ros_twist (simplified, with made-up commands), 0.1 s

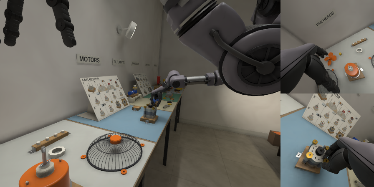R 433 -551 108, 0 0 -100, 91 -41 0, 11, tips 15 33 124, 22 59 125, 5 60 125, -12 43 56, -28 40 51. L 602 157 394, 0 0 -100, -100 0 0, 96, tips 15 12 123, 26 -105 124, 5 -106 125, -16 -106 122, -40 -102 103. Base. Camera 406 342 360, 15 -97 -20, -99 -16 5

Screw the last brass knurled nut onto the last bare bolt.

right_twist: {linear: {x: 0.002, y: -0.007, z: -0.004}, angular: {x: 0.02, y: 0.00, z: -2.07}}
right_gripper: {position: 0.000}
right_thumb: {thumb_x: 0.000, thumb_y: 0.000, thumb_z: 0.000}
right_index: {index_x: 0.000, index_y: 0.000, index_z: 0.000}
right_middle: {middle_x: 0.000, middle_y: 0.000, middle_z: 0.000}
right_ring: {ring_x: 0.000, ring_y: 0.000, ring_z: 0.000}
right_little: {little_x: 0.000, little_y: 0.000, little_z: 0.000}
left_twist: {linear: {x: 0.000, y: 0.000, z: 0.000}, angular: {x: 0.00, y: 0.00, z: 0.00}}
left_gripper: {position: 0.096}
left_thumb: {thumb_x: 0.000, thumb_y: 0.000, thumb_z: 0.000}
left_index: {index_x: 0.000, index_y: 0.000, index_z: 0.000}
left_middle: {middle_x: 0.000, middle_y: 0.000, middle_z: 0.000}
left_ring: {ring_x: 0.000, ring_y: 0.000, ring_z: 0.000}
left_little: {little_x: 0.000, little_y: 0.000, little_z: 0.000}
cmd_vel: {linear: {x: 0.000, y: 0.000}, angular: {z: 0.00}}
